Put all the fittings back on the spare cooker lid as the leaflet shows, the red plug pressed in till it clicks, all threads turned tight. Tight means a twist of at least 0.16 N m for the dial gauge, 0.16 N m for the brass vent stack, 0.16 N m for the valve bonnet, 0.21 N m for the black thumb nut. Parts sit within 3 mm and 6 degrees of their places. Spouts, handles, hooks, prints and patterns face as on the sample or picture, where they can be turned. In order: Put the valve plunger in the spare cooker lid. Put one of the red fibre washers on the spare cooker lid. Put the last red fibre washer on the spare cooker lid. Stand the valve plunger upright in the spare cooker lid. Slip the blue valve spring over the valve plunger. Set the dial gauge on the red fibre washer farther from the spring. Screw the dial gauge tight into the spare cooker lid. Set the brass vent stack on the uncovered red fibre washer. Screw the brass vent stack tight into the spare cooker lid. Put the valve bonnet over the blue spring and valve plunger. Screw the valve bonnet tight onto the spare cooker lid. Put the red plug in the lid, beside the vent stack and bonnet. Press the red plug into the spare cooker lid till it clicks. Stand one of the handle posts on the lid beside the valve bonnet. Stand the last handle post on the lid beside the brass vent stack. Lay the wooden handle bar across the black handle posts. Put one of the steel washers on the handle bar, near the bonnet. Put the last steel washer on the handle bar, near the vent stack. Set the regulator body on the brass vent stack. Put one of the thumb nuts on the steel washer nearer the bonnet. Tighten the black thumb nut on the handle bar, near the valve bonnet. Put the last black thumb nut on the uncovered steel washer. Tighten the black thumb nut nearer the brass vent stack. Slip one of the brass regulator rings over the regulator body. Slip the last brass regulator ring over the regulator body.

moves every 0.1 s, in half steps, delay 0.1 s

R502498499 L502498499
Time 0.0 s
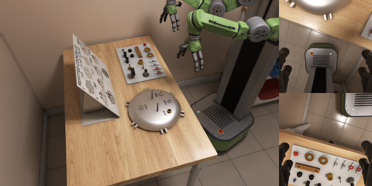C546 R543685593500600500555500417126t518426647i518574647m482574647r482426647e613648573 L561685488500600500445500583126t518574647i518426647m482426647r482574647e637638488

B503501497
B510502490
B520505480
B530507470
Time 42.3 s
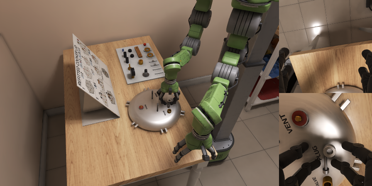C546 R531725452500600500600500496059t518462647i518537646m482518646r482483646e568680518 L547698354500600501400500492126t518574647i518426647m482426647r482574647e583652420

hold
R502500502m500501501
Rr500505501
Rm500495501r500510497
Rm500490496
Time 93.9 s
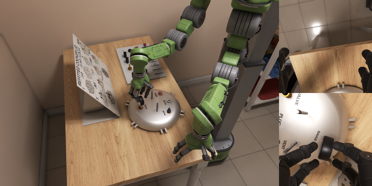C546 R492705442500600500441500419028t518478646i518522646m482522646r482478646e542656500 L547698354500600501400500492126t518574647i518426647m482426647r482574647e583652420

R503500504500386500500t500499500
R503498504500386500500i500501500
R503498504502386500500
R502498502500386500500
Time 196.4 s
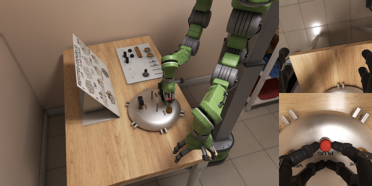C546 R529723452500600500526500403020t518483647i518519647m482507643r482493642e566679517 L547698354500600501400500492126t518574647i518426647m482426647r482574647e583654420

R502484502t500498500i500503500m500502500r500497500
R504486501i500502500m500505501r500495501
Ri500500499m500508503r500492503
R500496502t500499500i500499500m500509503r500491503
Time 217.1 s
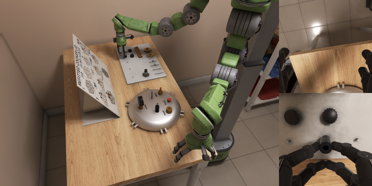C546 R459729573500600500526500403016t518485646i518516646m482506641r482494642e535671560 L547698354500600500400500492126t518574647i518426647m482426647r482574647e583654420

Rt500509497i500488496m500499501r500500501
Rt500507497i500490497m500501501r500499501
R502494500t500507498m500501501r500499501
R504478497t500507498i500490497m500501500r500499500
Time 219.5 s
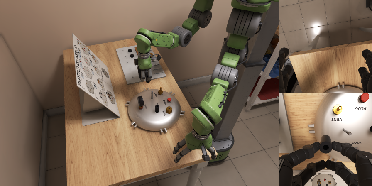C546 R501699466500600501526501403016t518485646i518517646m482506642r482494642e552664515 L547698354500600500400500492126t518574647i518426647m482426647r482574647e583654420

R519516458
R509510482
R504502497t500512496i500483494m500495498r500505498
Rt500507497i500489496m500501500r500499500
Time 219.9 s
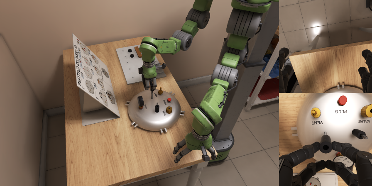C546 R504701457500600500526500403016t518485646i518517646m482506642r482494642e552666512 L547698354500600501400500492126t518574647i518426647m482426647r482574647e583654420

Rt500506498i500491497m500503501r500497501
Ri500492497
Ri500491497
R501498504t500507497i500490497m500499500r500501500
hold
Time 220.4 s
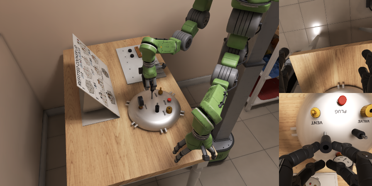C546 R504702457500600500526500403017t518484647i518517646m482508643r482491643e552666512 L547698354500600501400500492126t518574647i518426647m482426647r482574647e583654420

hold
hold
R503500504
R501502504
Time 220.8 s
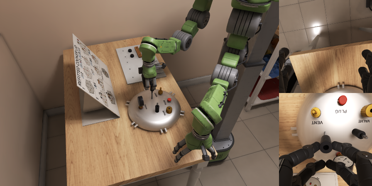C546 R504702458500600500526500403017t518485646i518518647m482507643r482492643e552666512 L547698354500600501400500492126t518574647i518426647m482426647r482574647e583654420

R501504504
R501504504
R501506504e500494502 Le500502498
R501506504
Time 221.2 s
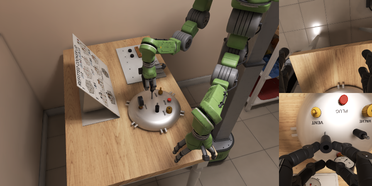C546 R504703458500600500526500403017t518485646i518518647m482507643r482492643e552666513 L547698354500600501400500492126t518574647i518426647m482426647r482574647e583654420

R502506502
R502508502
R502504502
hold
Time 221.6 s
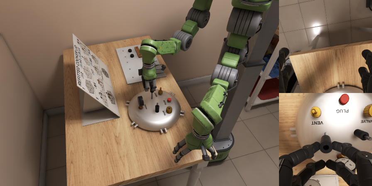C546 R504705458500600500526500403017t518485646i518518647m482507643r482492643e553667513 L547698354500600501400500492126t518574647i518426647m482426647r482574647e583654420

hold
R502516502i500489496
R502536502
R501552504
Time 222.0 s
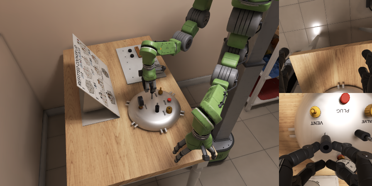C546 R504709458500600500526500403017t518485646i518518646m482507643r482492643e553669514 L547698354500600501400500492126t518574647i518426647m482426647r482574647e583654420

R500554502
R502546502t500508497i500488496m500498499r500502499
R502534502t500510496i500485494m500496498r500504498
R503516504t500508497i500488495m500498499r500502499
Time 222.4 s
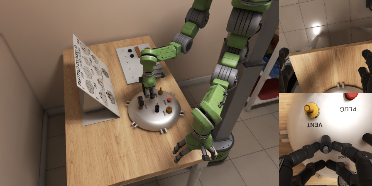C546 R504719458500600500526500403017t518485646i518517646m482507643r482493643e554673515 L547698354500600501400500492126t518574647i518426647m482426647r482574647e583654420

R503504504t500507497i500489496m500500501r500500501
hold
Rm500500499
Rt500506498i500492497m500500499r500500499
R500496502t500502500i500497500
Rt500499500i500501500m500501501r500499500
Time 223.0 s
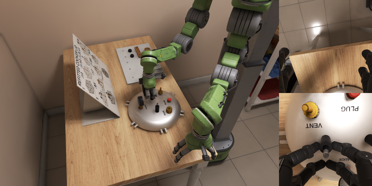C546 R504720458500600500526500403018t518484646i518518646m482507643r482492643e554673515 L547698354500600501400500492126t518574647i518426647m482426647r482574647e583654420

Rt500499500i500501500m500501501
R502492502t500498500i500502500m500502501r500498501
R502476502t500498499i500502499m500503500r500497500
R501458506t500495500i500505500m500509501r500491501
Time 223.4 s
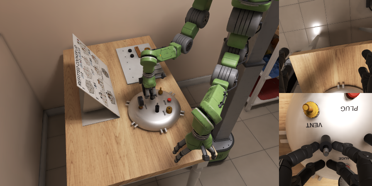C546 R504718458500600500526500403022t518482647i518519647m482509644r482491644e554673515 L547698354500600501400500492126t518574647i518426647m482426647r482574647e583654420

R499438527t500490500i500510500m500516502r500485502
R495428554500496500500t500492500i500507500m500515502r500485502
R491444587502488500500t500495500m500511502r500489502
R488470614502478498500i500501500m500506501r500494501
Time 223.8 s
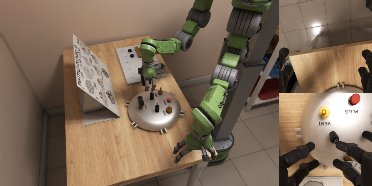C546 R502704469499600500530500405039t518473646i518527646m482525646r482476646e555669520 L547698354500600501400500492126t518574647i518426647m482426647r482574647e583654420

R486490626502464498500
R484502631502454500500m500502500r500498500
R484512631502446500500
R486516628502442500500
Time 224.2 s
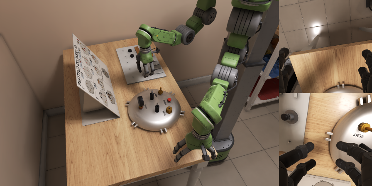C546 R499704496500600499559499419039t518472646i518528646m482528646r482472646e560668535 L547698354500600501400500492126t518574647i518426647m482426647r482574647e583654420

R486518628502442500500
R486522628502442500500
R486526626502442502500
R486526626502442502500
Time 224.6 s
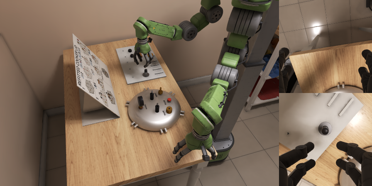C546 R496709523500600499587499451039t518472646i518528646m482528646r482472646e566669545 L547698354500600501400500492126t518574647i518426647m482426647r482574647e583654420

R484528629502442500500
R486530626502442500500
R486532626502442502500
R486534626502444502500
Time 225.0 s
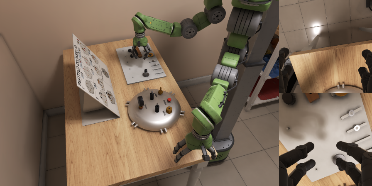C546 R493714546500600499599499487039t518472646i518528646m482528646r482472646e567668549 L547698354500600501400500492126t518574647i518426647m482426647r482574647e583654420

R485536624502450502500
R487536622500458502500
R488540616500472502500
R488540604502484502500
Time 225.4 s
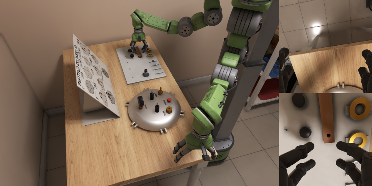C546 R489723576500600499597500523039t518472646i518528646m482528646r482472646e563669557 L547698354500600501400500492126t518574647i518426647m482426647r482574647e583654420

R491534577
R497526549
R500514524
R501504508
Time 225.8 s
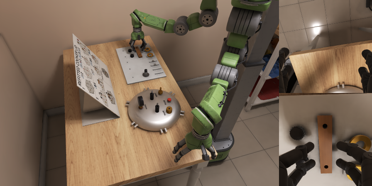C546 R487729587500600500596500526039t518472646i518528646m482528646r482472646e560670560 L547698355500600500400500492126t518574647i518426647m482426647r482574647e583654420

hold
hold
hold
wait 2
R502500500
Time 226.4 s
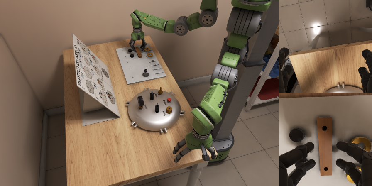C546 R488729587500600500597500526039t518472646i518528646m482528646r482472646e560670560 L547698354500600500400500492126t518574647i518426647m482426647r482574647e583654420

hold
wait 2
R500512502
R500522500
R502522500
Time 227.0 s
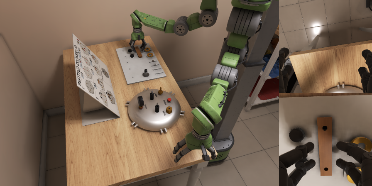C546 R487731587500600500597500526039t518472646i518528646m482528646r482472646e560671560 L547698354500600501400500492126t518574647i518426647m482426647r482574647e583654420

R500516502
R502510502
hold
hold
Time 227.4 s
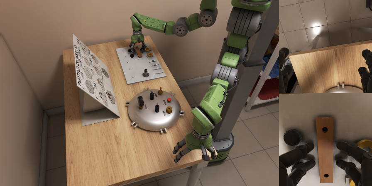C546 R487734587500600500597500526039t518472646i518528646m482528646r482472646e560671560 L547698354500600500400500492126t518574647i518426647m482426647r482574647e583654420

hold
Rt500505500i500495500m500495500r500505500
Rt500510500i500490500m500490500r500510500
Rt500504499i500494499m500493499r500506499
Rt500501500i500499500m500499500r500501500
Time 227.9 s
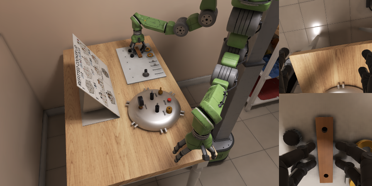C546 R488734587500600500597500526027t518479646i518522646m482522647r482478646e560671560 L547698354500600501400500492126t518574647i518426647m482426647r482574647e583654420

Rt500501500i500499500m500499500r500501500
Rt500508498i500490497m500490497r500510497
Rt500514495i500480493m500480493r500520493
Rt500517493i500475490m500476490r500524490
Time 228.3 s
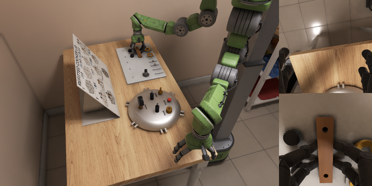C546 R488734587500600500597500526023t518481646i518520646m482519646r482480646e560671560 L547698354500600500400500492126t518574647i518426647m482426647r482574647e583654420

hold
Ri500477491
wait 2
R501482496
R503464485
R510456454
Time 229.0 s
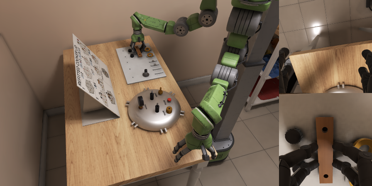C546 R488730586499600500597500526022t518481646i518519646m482519646r482481646e560670559 L547698355500600500400500492126t518574647i518426647m482426647r482574647e583654420

R517456422
R519460401
R521464391
R521468387
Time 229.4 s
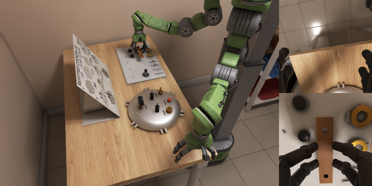C546 R491721566499600501597501526022t518481646i518519646m482519646r482481646e567669553 L547698354500600500400500492126t518574647i518426647m482426647r482574647e583654420

R521470387
R523474386
R523474386
R522476384
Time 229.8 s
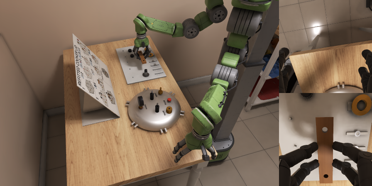C546 R496715541499600501597500526022t518481646i518519646m482519646r482481646e571669549 L547698354500600500400500492126t518574647i518426647m482426647r482574647e583654420

R522478384
R520478385
R522478384
R522480384
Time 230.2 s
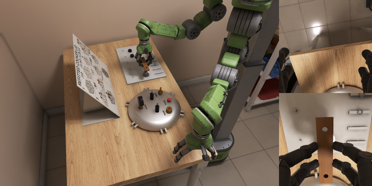C546 R500710515499600501597500526022t518481646i518519646m482519646r482481646e569667544 L547698354500600500400500492126t518574647i518426647m482426647r482574647e583654420

R522482384
R522482384
R522482384
R522486384
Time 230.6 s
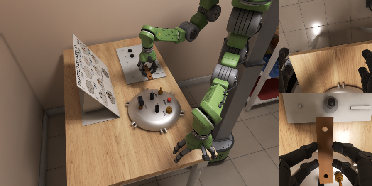C546 R505707490500600501597500526022t518481646i518519646m482519646r482481646e564666534 L547698354500600500400500492126t518574647i518426647m482426647r482574647e583654420

R522486382
R522488382
R522492384
R520496393
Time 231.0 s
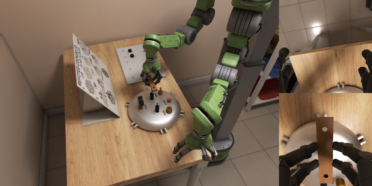C546 R509705464500600501597500526022t518481646i518519646m482519646r482481646e558663520 L547698354500600500400500492126t518574647i518426647m482426647r482574647e583654420

R517502403
R514510430
R511514457
R505510483
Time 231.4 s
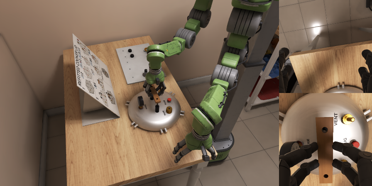C546 R512707448500600501597500526022t518481646i518519646m482519646r482481646e556661509 L547698354500600501400500492126t518574647i518426647m482426647r482574647e583654420

R502502498
hold
hold
hold
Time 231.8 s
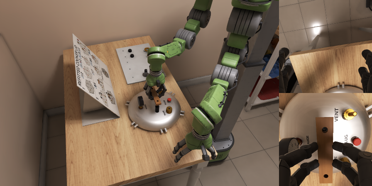C546 R512707448500600500597500526022t518481646i518519646m482519646r482481646e556661509 L547698354500600501400500492126t518574647i518426647m482426647r482574647e583654420

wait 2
R501500504
R501504504498498500500
R500508502
R502508502500500500500
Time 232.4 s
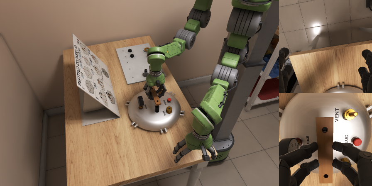C546 R512708448500600500596500527022t518481646i518519646m482519646r482481646e556662509 L547698354500600501400500492126t518574647i518426647m482426647r482574647e583654420

R502508502
R502510502
R500510502
R501508504
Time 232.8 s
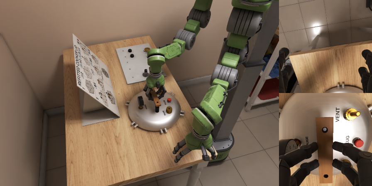C546 R512711447500600500596500527022t518481646i518519646m482519646r482481646e556663509 L547698354500600501400500492126t518574647i518426647m482426647r482574647e583654420

R503508504
R502510502
R502510502
R502508502
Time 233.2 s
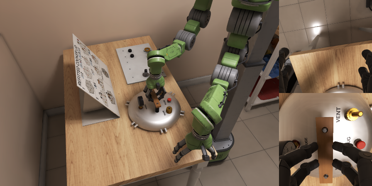C546 R512713448500600500596500527022t518481646i518519646m482519646r482481646e556664510 L547698354500600501400500492126t518574647i518426647m482426647r482574647e583654420

R500508502
R500506502
hold
hold
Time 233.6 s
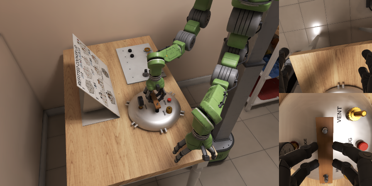C546 R512715448500600500596500527022t518481646i518519646m482519646r482481646e556665510 L547698354500600501400500492126t518574647i518426647m482426647r482574647e583654420

hold
hold
R503498504
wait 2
Rt500512496i500483494m500483494r500517494
R502496502t500504499i500494498m500494498r500506498
Rt500499500i500501500m500501500r500499500
R501494504t500499500i500501500m500501500r500499500
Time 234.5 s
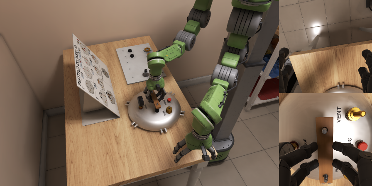C546 R512715448500600500596500527025t518480646i518520646m482520646r482480646e556665510 L547698354500600501400500492126t518574647i518426647m482426647r482574647e583654420

R501484504t500498500i500501500m500502500r500499500
R501470506t500498500i500502500m500502500r500498500
R502452514
R502442524i500502500m500502500r500498500
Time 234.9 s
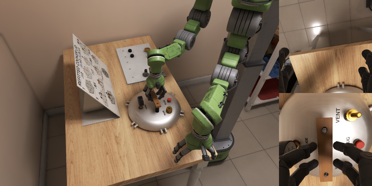C546 R512709449500600500596500527029t518477646i518522646m482522646r482477646e556663510 L547698354500600501400500492126t518574647i518426647m482426647r482574647e583654420

R501452530t500498500i500502500m500502500r500498500
R502468532i500502500m500502500
R502484522r500498500
R502494510t500499500
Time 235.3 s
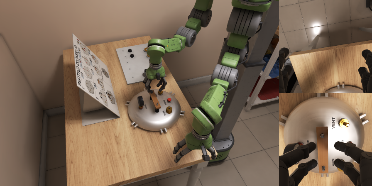C546 R512701454500600499596501527033t518476646i518524646m482524646r482476646e557660514 L547698354500600501400500492126t518574647i518426647m482426647r482574647e583654420

Ri500501500m500501500
hold
Rt500499501r500499501
Rt500493503i500507503m500507503r500493503
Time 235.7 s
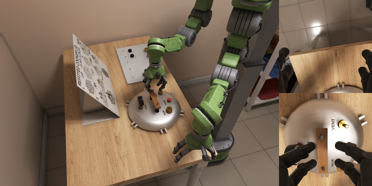C546 R512701454500600500596500527035t518475646i518525646m482525646r482474646e557660514 L547698354500600501400500492126t518574647i518426647m482426647r482574647e583654420

Rt500477504i500523504m500523504r500478504
Rt500463502i500538502m500538502r500463502
Rt500463499i500541498m500541498r500460498
Rt500472496i500529496m500529496r500471496
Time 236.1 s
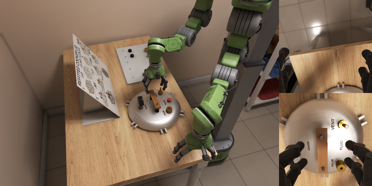C546 R512701455500600500596500527104t518440650i518560650m482559650r482441650e557660514 L547698354500600501400500492126t518574647i518426647m482426647r482574647e583654420

hold
hold
hold
R501488516t500506500i500498500m500498500r500502500
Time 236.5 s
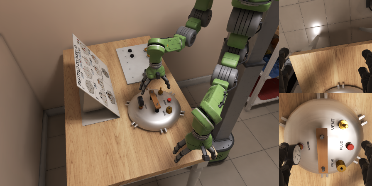C546 R512701455500600500596500527126t518425647i518574647m482574647r482426647e557660514 L547698354500600501400500492126t518574647i518426647m482426647r482574647e583654420

R502478532t500513500i500492500m500492500r500508500
R501482551500504500500i500489500m500488500r500511500
R503494564500508500500t500509499i500490499m500489499r500511499
R502502571500518500500t500506499i500490499m500490499r500510499
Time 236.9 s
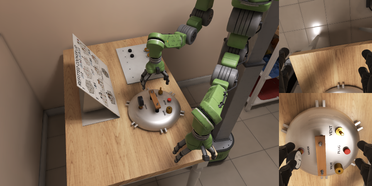C546 R512698464500600499597501524108t518439647i518563647m482562647r482438647e560660521 L547698354500600501400500492126t518574647i518426647m482426647r482574647e583654420

R502508571502532500500t500505500i500489500m500489500r500511500
R502512571502548500500t500505500i500488500m500488500r500512500
R502512571500560500500t500505500i500488500m500488500r500512500
R502512571500568498500t500507500i500488497m500488496r500512496
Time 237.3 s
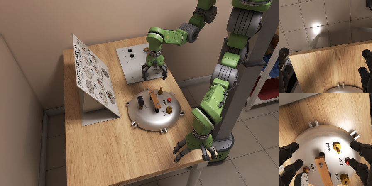C546 R512700479499600499599501490088t518446647i518549647m482549647r482451647e565665530 L547698354500600501400500492126t518574647i518426647m482426647r482574647e583654420

R500514569502572498500t500508500i500488491m500488490r500512490
R500516569502576500500t500508500i500487486m500487485r500513485
R502518569502576500500t500509497i500489487m500489488r500511488
R504518568502576500500t500509493i500490492m500489493r500511493
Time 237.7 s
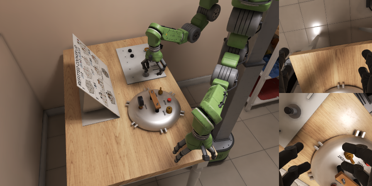C546 R512704494500600499578500438061t518456646i518533634m482532633r482468633e570670538 L547698354500600501400500492126t518574647i518426647m482426647r482574647e583654420

R502518571502576500500t500509490i500490497m500490498r500510498
R502518569500574500500t500512487i500490499m500489499r500511499
R502518569500574500500t500510491i500495500m500495500r500505500
R502518567502576500500t500508495i500495500m500495500r500505500
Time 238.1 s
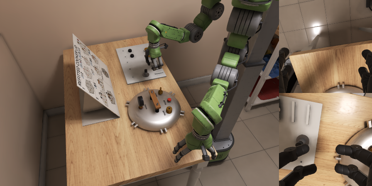C546 R513708509500600499532499405037t518470632i518522631m482521631r482479631e575674545 L547698354500600501400500492126t518574647i518426647m482426647r482574647e583654420

R502520569502576500500t500506498i500496500r500503500
R502520569500576500500t500505499
R502522569500576500500t500506500
R502522567502576500500t500503499i500498499m500498499r500502499
